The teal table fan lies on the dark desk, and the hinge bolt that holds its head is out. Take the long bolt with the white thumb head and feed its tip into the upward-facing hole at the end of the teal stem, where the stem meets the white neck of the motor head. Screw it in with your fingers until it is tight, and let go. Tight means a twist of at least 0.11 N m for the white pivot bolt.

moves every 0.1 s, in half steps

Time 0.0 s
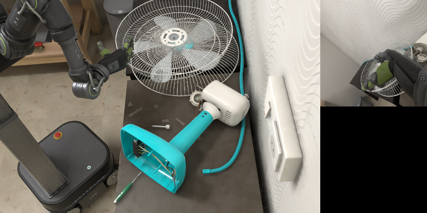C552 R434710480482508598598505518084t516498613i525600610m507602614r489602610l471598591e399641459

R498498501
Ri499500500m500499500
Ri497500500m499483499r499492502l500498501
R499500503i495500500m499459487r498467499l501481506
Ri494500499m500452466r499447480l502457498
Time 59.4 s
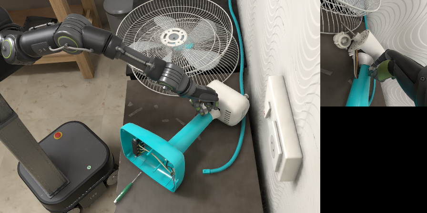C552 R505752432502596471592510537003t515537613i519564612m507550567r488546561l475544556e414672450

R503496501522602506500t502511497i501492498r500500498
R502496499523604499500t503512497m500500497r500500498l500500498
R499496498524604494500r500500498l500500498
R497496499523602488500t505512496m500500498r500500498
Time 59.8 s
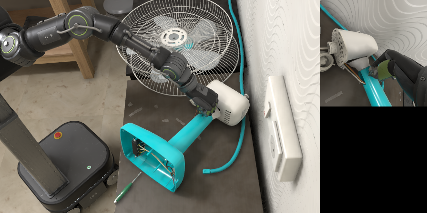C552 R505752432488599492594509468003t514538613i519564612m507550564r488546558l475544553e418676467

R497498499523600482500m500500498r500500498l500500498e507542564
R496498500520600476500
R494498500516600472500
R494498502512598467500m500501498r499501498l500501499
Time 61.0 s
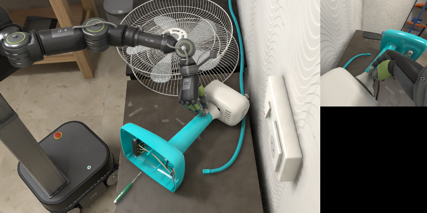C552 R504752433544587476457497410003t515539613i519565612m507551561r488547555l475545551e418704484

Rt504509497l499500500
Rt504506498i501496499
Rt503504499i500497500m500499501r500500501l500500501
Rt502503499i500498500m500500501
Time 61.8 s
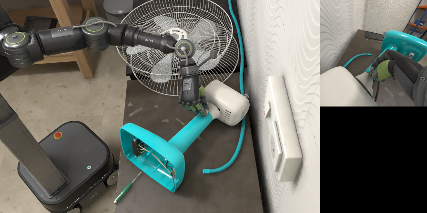C552 R504752432542589481465497406006t515536613i519565613m507551561r488547555l474545551e418703484

R500494496512432528500t500499499i499504500e492462534
R502494495510418535500t500499499i499505500
R504494494505406539500t500499500
R505494496500402541500t500496500m500499502r500500501l500500501
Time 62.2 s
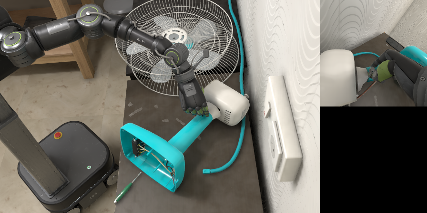C552 R505751432525597504515500401008t515535612i519566613m507551561r488547555l474545551e417692488

R506494498493400540500m500500504r500500503l501498502
R504494500489398535500t501496501m500500505l500499504
R503496503484398530500m500500505r500499505
R502496506480396526500m500500505r500500503l500500502
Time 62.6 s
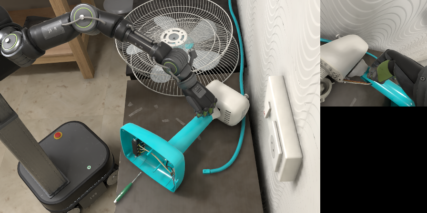C552 R506751432493600502580507440012t516530613i519566613m507551566r488547560l474544554e419681477

R502496506475396519500i499504500m500500504r500501503l500500504
R500498506473394513500m500499503r500500503
R498498505473394507500m500499502r500499503e489472431
R493498505474392500500
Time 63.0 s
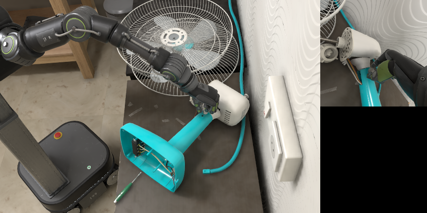C552 R506751433493597477599510509012t516530614i519566613m507550570r488546563l474544558e418674464

R491500504478392494500
R491500504479394487500
R489502500483394481500
R491502499488392477500
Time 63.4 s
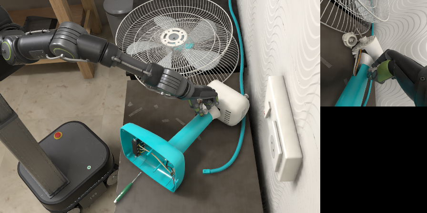C552 R505751433523592470568506573012t516530614i519566613m507550570r488546564l474544558e412672443

R491502499493404477500e484562426
R492500497497438482500e495546463
R495500498499472492500
R496498502499492498500
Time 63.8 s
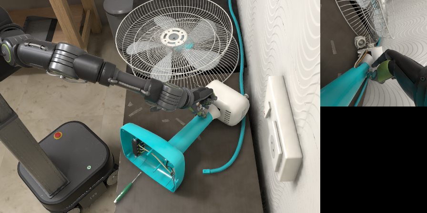C552 R505752433542589481537503593012t516530614i519566613m507550570r488546564l474544558e410681433

hold
hold
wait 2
R498498501
hold
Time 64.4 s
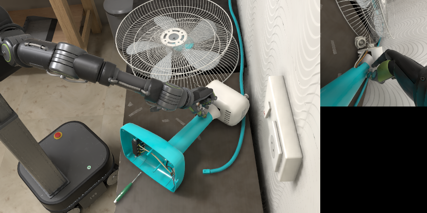C552 R505752433542589481536503593012t516530614i519566613m507550570r488546564l474544558e410681433

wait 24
Rt500502500i500501500
R498498501500504500500t500506500i501495499
R498498501501508502500
R499496503499512503500t500506500
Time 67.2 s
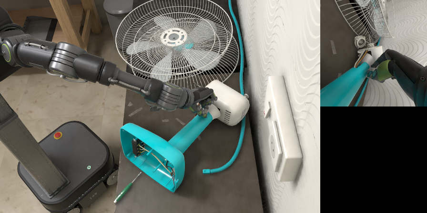C552 R505752433542589480538503592007t516533614i519562612m507550570r488546564l474544558e410681433

R499498503499512503500t500503499i500497499
R498498501500512504500t501508497i501493498m500500499r500500499l500500499
R498498501500518506500t501511496i501491498m500500497r500500497l501500498
R501496502503548512500t502509497i501494498
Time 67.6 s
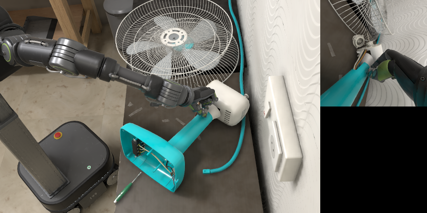C552 R505752433536590476548505588005t515534614i520559612m507550569r488546562l474544557e410678435

R503496501506580519500t502507498i501496499m500500497l501500498
R503496501510598520500t503509497i501493498m500500497r500500498l500500498
R504496498516602517500t504511497i502489497r500500498l500500498
R503496497520602511500m500500497r500500498l500500498
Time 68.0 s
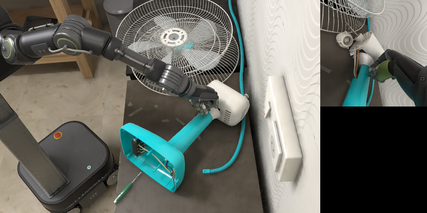C552 R506752432506595469589509544004t515535613i520561612m507550566r488546560l474544555e415672451

R502496495522602506500r500500498
R498496496524604501500m500500498r500500498l500500498
R496498495526602494500m500500498r500500498
R494498496525602487500
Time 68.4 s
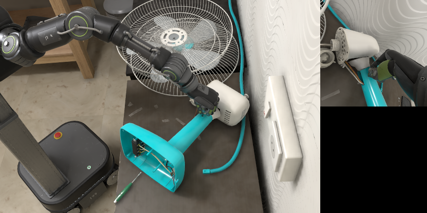C552 R506752432488599488597509477004t515535613i521560612m507550563r488546557l474544552e418677468

R493498494523600482500t504510497i500491497m500500498r500501498l500501499
R492498497520600476500m500501499
R490498498518600471500t504509497i500492498
R489498500514598466500t504508498i501495499r500501499
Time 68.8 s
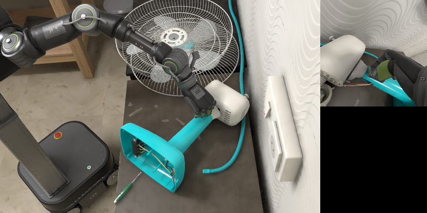C552 R505752431499600506567505426004t515534613i520559612m507550561r488547556l474545551e419684480

R488498503509598464500t504506498i501497499m500500501r500501501
R490498506503598460500m500499502l500500501
R492500508496596458500t503510497i501492498
R493500509492590460500t502510497m500499500
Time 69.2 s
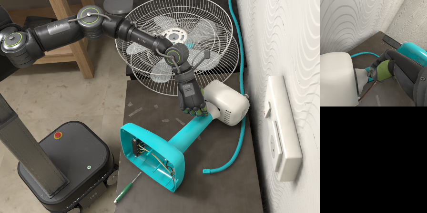C552 R504752431529596501506499400005t517534613i520560612m507550563r488548556l474545552e417696489

R496500510488584462500t502511497i501492498m500500499r500500499l500501499
R497500508488560472500t502512496i501490497
R497498503493528488500m500501499
Rr500500499
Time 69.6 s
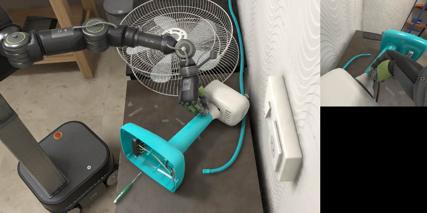C552 R504752432544586475456496410004t517535613i519561612m507550562r488548556l474546551e418704484

hold
hold
R498498501501504497500t502507498i501493498
R498498501500504500500t500502500i500498500
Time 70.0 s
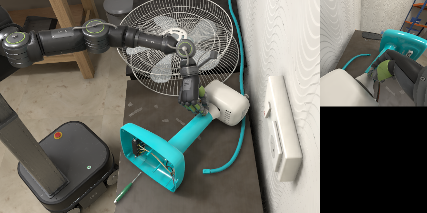C552 R504752432544586475455497411005t517535613i519561612m507551562r488548555l474546551e419704483

R500496500504482509500t500499500i500501500
R500494496510454520500t500498500i500501500e490480539
R498492496513436525500i500501500
R501490493509420531500t500497500i500501500
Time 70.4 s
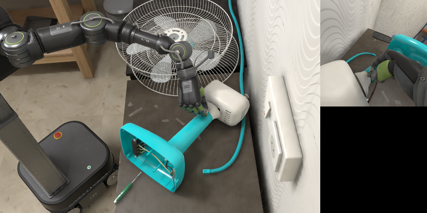C552 R505751432536593494486499401008t516533613i519564612m507551562r488548555l474546551e417700488

R504492494505408539500t500494500i499508501m500500502r500500501l500500501
R505494496500402541500t500495500i499509501m500499504r500498503l500499504
R506496498495400541500t500498500i499506501m500499506r500499505l500499503
R504496500489398537500i500501500m500500504r500499503l500499504
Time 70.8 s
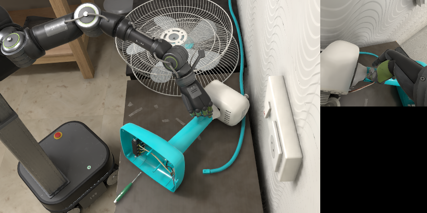C552 R505751431507599508552504415016t516529613i518572613m507550566r488546559l474545554e418687483

R503496501485398532500i500499500m500500505r500500502
R502496504480396526500r500500504l500499503e499464446
R502496506478396520500
R500498506474394515500
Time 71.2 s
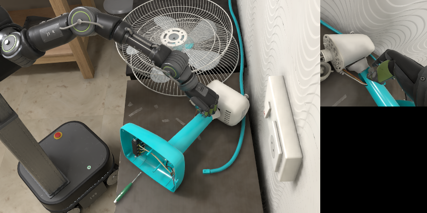C552 R506751432488599492595509469015t516529613i518571613m507550570r488546563l474544557e419679472

R499498507473394509500l500500501
R494498507474392500500
R493498505476392495500
R491500504478392488500
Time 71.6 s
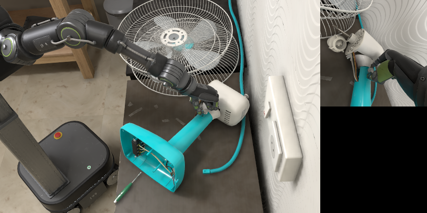C552 R506751433504595470591509540015t516529613i518571613m507550570r488546563l474544558e416672456

R490502502482394482500
R490502502488392477500
R491502499492400475500
R492502497495430483500
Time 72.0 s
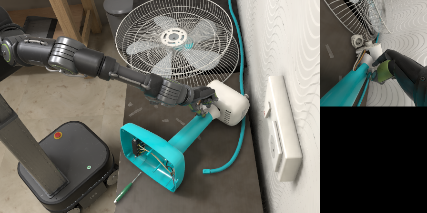C552 R505751433536590476550504587015t516529613i518571613m507550570r488546563l474544558e410678435

R495500498498466490500
hold
hold
R496498500
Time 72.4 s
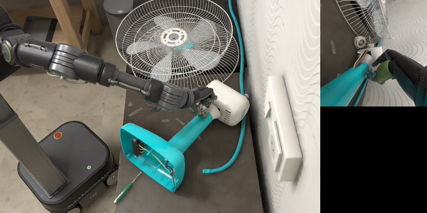C552 R505751433543588481536503593015t516529613i518571613m507550570r488546563l474544558e410682433

hold
hold
R499498503499504503500t500505500i501495499
R499498503499510503500t500510500i501490499
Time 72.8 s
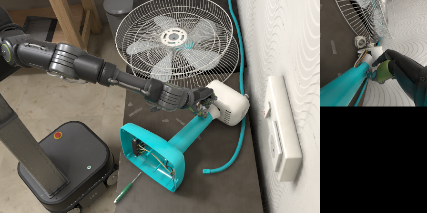C552 R505752433541589480538503593011t516531613i519568613m507550570r488546563l474544558e410681433

R499498503500512504500t500503499i500497500
R496496502502514504500t500501500i500502500
R499498503501512502500t500499500i500499500
R499498503500518504500t500502500
